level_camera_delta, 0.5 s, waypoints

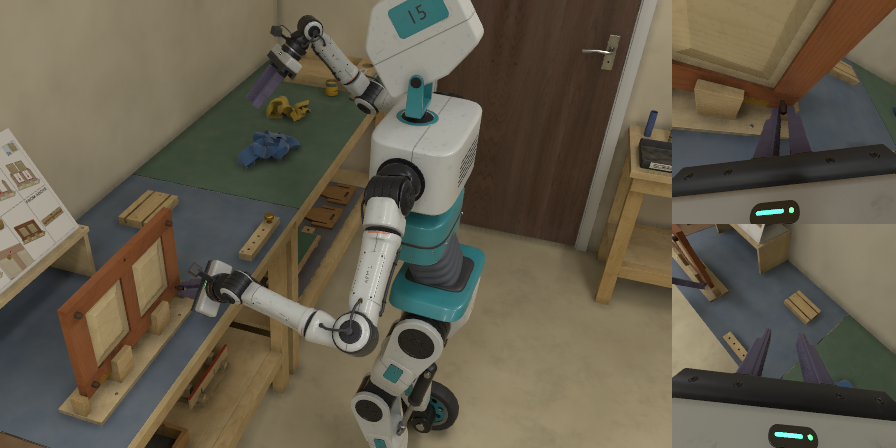R -218 813 1834, -62 74 -25, -38 -1 92, 44. L -359 1124 1347, -62 52 59, 25 -57 78, 13. Base. Camera 1194, 1 56 83, 100 -2 0

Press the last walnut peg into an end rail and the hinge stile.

R499500500 L492500502500500500487 B500500500
